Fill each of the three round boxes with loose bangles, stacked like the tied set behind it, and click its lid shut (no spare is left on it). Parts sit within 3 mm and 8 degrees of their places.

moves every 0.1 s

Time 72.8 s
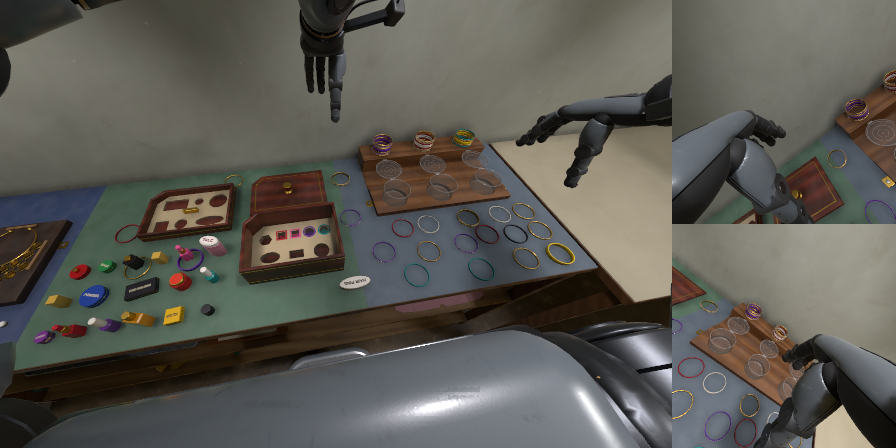C555 R599572340500600499482501598096t517487622i529606624m506607625r482607621e619587255 L497561371500600500517500402096t517513622i529394623m506393625r482393621e426513296 E490555

hold
Rm500498500
Rm500481499r501490501
Rm500456486r504458495
Ri500499500m500445464r505437468
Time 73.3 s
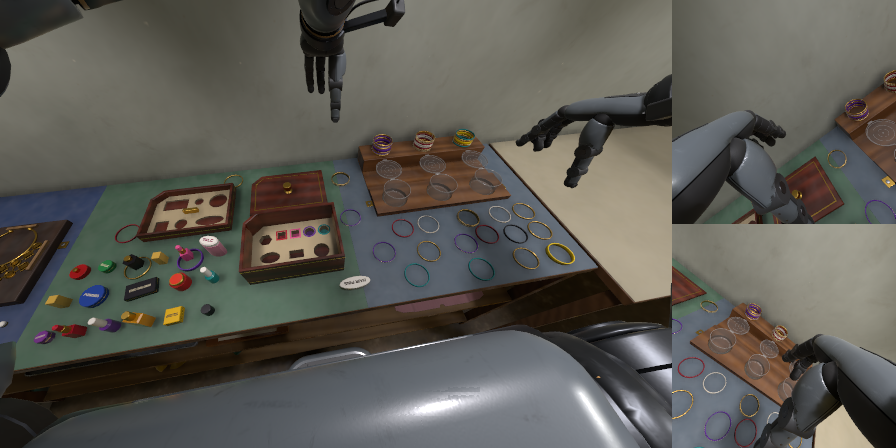C555 R599572340500600499482501598086t517487622i529606624m506573617r485577620e619587255 L497561371500600500517500402096t517513622i529394623m506393625r482393621e426513296 E490555

Rm500459457r504449449
Rm500482469r501477454
hold
Rm500499494r500500492
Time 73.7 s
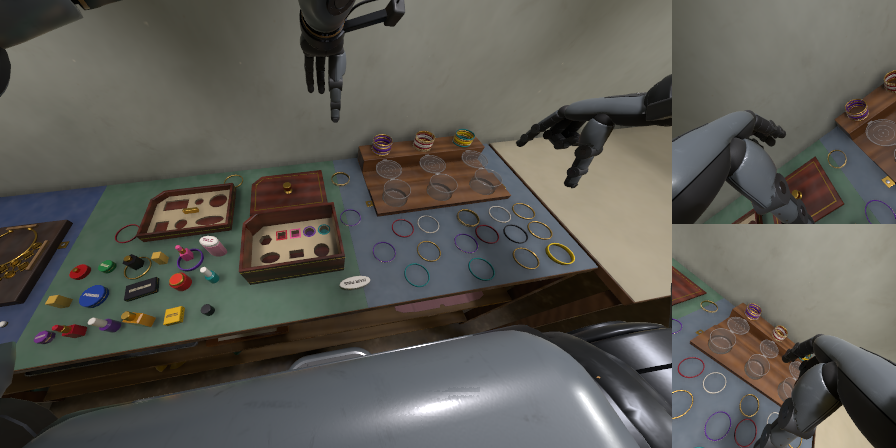C555 R599572340500600499482501598071t517487622i529605624m506544579r487540568e619587255 L497561371500600500517500402096t517513622i529394623m506393625r482393621e426513296 E490555

Ri500499501m500500496
R499500500t500506502i499489502m500500497
R497500499t500511502i498484500e503495496
R496500499t500512501e503494495
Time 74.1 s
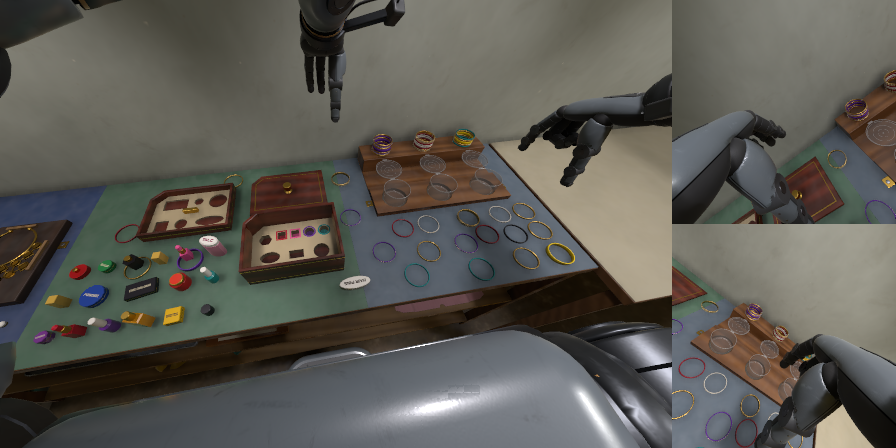C555 R598572340500600499482501598056t517495624i528591625m506544575r487540567e619586255 L497561371500600500518500402096t517513622i529394623m506393625r482393621e426512295 E490555

Rt500511499i499490492
Rt500510494i499489486
Rt500512487i499489486
Rt500512486i499490492
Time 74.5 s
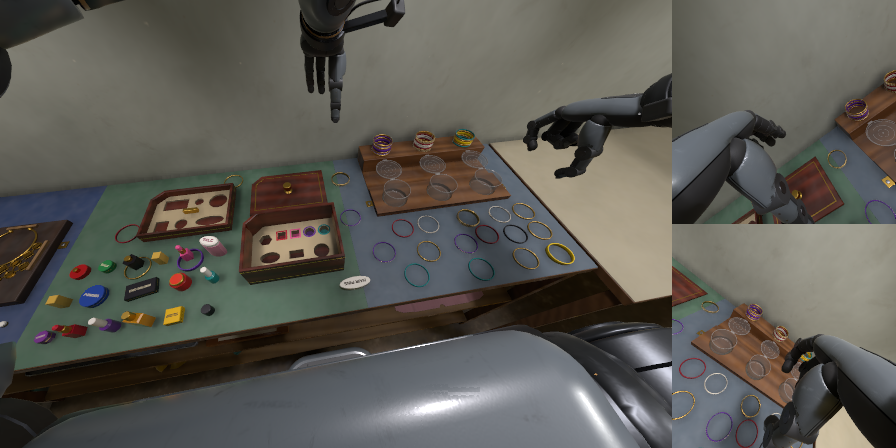C555 R598572340500600499482501598033t517511615i527577610m506544575r487540567e619586254 L497561371500600500517500402096t517513622i529394623m506393625r482393621e426513296 E490555

Rt500510489i499490497
R500499500t500510495i499489499
R500495500t500509499i499489500e500495500 L500495499e500495500
R500488500t500511500i499495500e500487500 L500487500e500488500
